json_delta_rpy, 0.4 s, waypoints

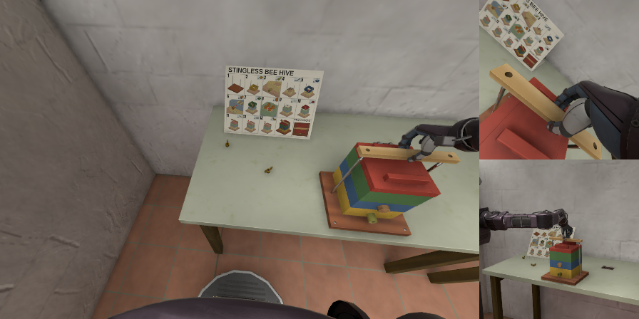R 468 -413 269, -2 -1 -100, 100 -3 -1, 25, tips 13 20 105, 20 57 105, 6 57 106, -8 35 48, -18 34 44. Base. Camera 124 3 645, 60 5 -80, 8 -100 0

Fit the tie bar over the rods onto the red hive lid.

{"arm": {"position": {"x": -1.2, "y": -0.5, "z": -2.7}, "grip": 0.13, "thumb": {"thumb_x": 1.0, "thumb_y": 8.8, "thumb_z": -1.6}, "index": {"index_x": -0.8, "index_y": -3.7, "index_z": -0.9}, "middle": {"middle_x": -0.3, "middle_y": -5.0, "middle_z": -1.6}, "ring": {"ring_x": -0.1, "ring_y": -0.4, "ring_z": 0.6}, "little": {"little_x": 0.5, "little_y": -0.7, "little_z": 0.6}}, "base": {"forward": -0.1, "left": -0.2, "turn_left": 0.0}}
